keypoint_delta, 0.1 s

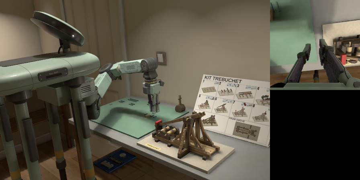R 59 506 1355, 3 100 1, 60 -1 -80, 23. Base. Camera 1454, -2 28 96, 100 8 0

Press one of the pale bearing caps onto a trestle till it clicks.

R488519559507500506502500503
